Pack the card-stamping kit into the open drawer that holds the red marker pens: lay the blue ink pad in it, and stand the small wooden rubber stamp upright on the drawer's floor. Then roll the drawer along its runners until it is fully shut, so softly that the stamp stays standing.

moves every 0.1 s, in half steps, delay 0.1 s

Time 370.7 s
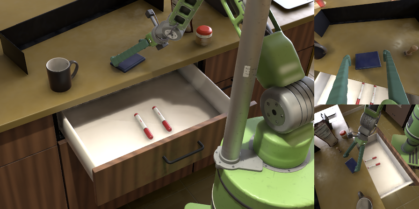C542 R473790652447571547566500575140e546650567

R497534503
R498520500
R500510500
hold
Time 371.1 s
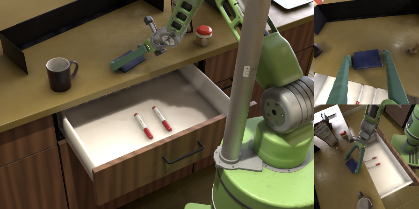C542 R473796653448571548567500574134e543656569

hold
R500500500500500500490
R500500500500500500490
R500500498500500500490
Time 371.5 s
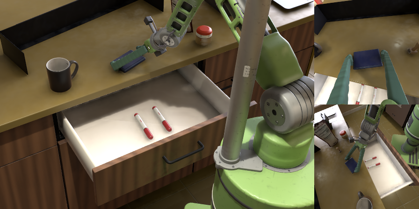C542 R473796653448571548567500574123e543656570

hold
R500500500
hold
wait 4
R501490496500498500500
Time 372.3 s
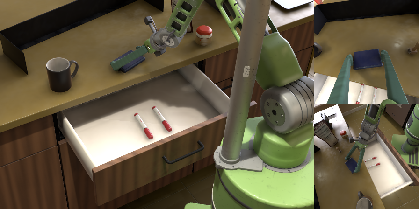C542 R473796653448571548567500574122e543656570

R503480487500496500500
R508466465500494500500
R511460444500492500500
R516464420500488500500
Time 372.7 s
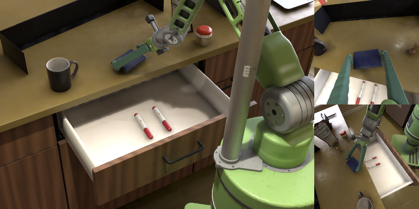C542 R474791647446570546565500576122e545652567

R518474403498484500500
R518486395499484502500
R518496393498482500500
R516506394500482500500
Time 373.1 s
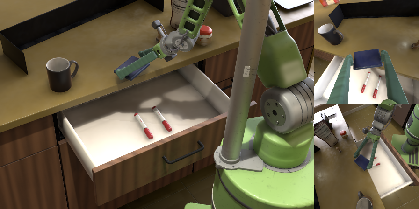C542 R478786626441570540556500583122e548641560

R512518394498482500500
R503534399498480500500
R493550407498478500500
R479570427498478499500
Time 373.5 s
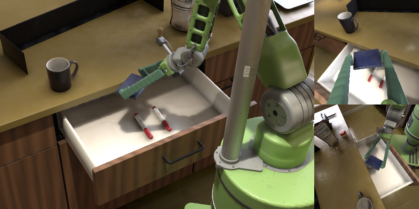C542 R480792603436570532544499590122e547639557

R467586448498476499500
R460594470498474500500
R458594487500476500500
R460596497500476500500
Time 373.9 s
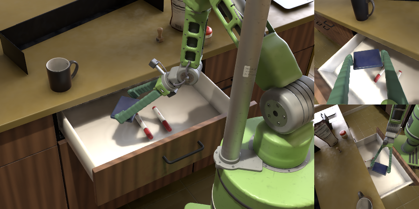C542 R472811594432571519527500596122e538654565

R465596500500478500500
R474590504500484500500
R482578504502488500500
R490564502502492500500
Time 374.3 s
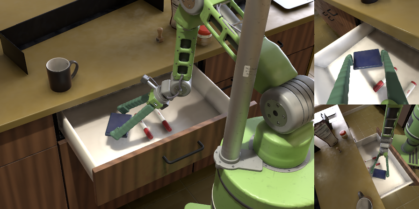C542 R465831593430571508512501599122e533675574

R495550503500496500500
R499532502500498500500
R500518500
R500508500
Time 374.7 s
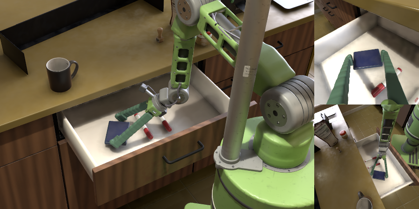C542 R464841594429571506508500600122e531687577

hold
hold
hold
R500502500
R500506500
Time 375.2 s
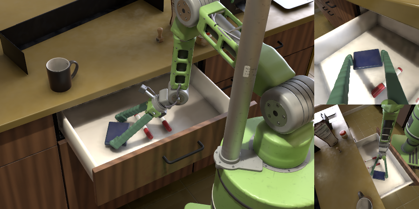C542 R464842594430571506509500600122e531688577

R500508500
R500508500
R500510500
R502508500
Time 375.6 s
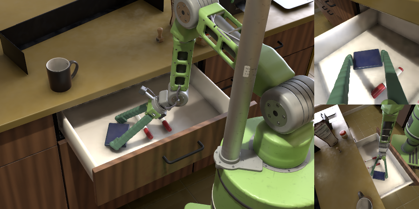C542 R464844594430571506509500600122e530690577

R502506500
R500506500
R500508498
R500508500
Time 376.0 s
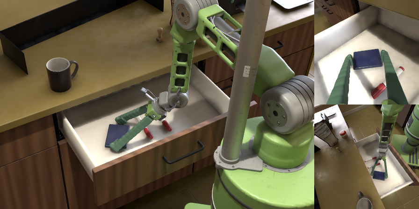C542 R464846594430571506509500600122e530691578

R500506500
R500500500
hold
hold
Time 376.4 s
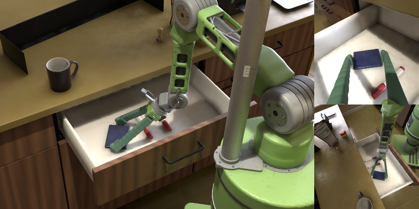C542 R464846594430571506509500600122e530692578

hold
hold
hold
R500500500500500500517
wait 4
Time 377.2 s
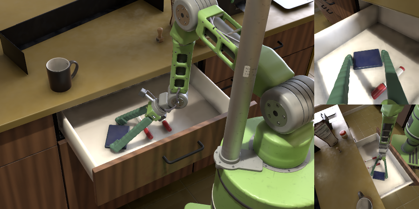C542 R464846594430571506509500600128e530692578

hold
hold
hold
R504484501
R511466502
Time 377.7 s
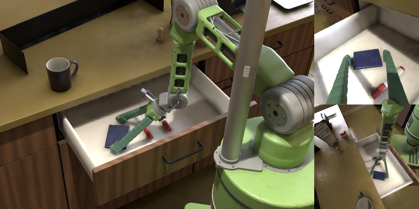C542 R464846594430571506509500600140e530692578

R526442506500504500500
R542422511500508500500
R556414518500510500500
R567418523498512500460
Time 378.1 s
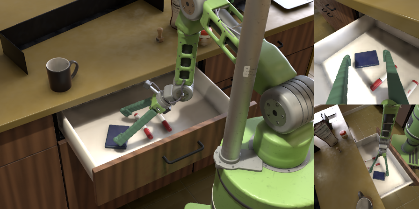C542 R469834595430571509512499599140e535680577

R571424531498514500460
R572426536498512500460
R571426541500510500500
R569426548500510500500
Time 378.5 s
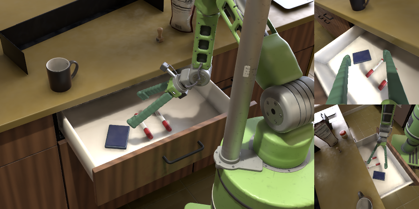C542 R485816602431570515522500598139e548662577

R560428556500510500460
R554432565500508500460
R548436575500506498460
R544440582500506498460
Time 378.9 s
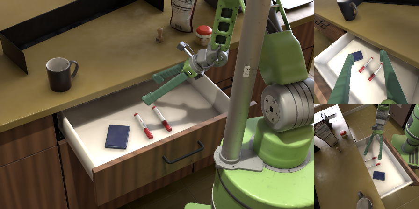C542 R499800614432570521529500596108e563649574

R537446588500506500461
R531452596500506500500
R526458601500506500500
R522462602500508500500
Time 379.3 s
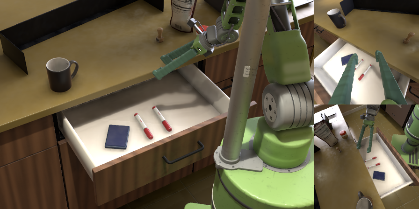C542 R507788633433571523533500595072e572643572

R520466602
R518470605502506500500
R515474607502508500500
R511478606502508500500
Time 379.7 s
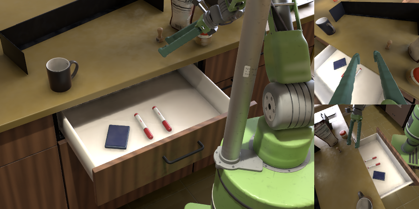C542 R512780656434571525536501593060e577647575

R507484599502506501500
R505490589502506501500
R500498572
R499502556502504500500
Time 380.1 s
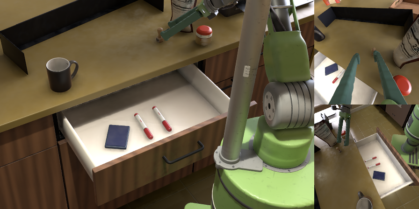C542 R514777678435571527540501592060e578656582

R496506536
R496508519
R498504509502502501500
hold
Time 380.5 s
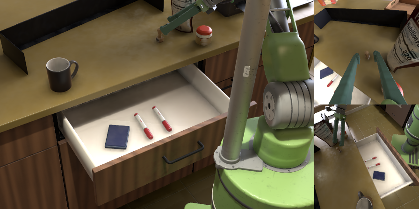C542 R514778687436571528541501591060e578662586

hold
hold
R490508502500500500490
R483516506
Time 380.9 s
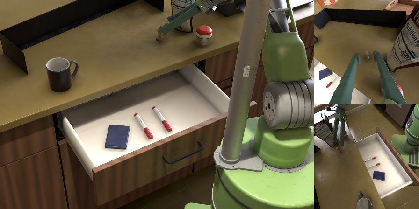C542 R514778687436571529542500591060e578662586

R474528510
R468532514
R470532513
R476524512502502500460
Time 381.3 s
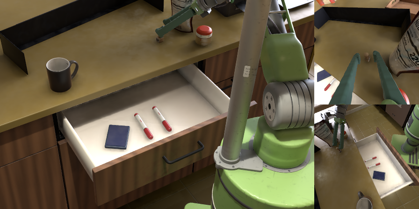C542 R508784689436571529541501591053e575668588

R485516508502502500461
R491510504
hold
hold
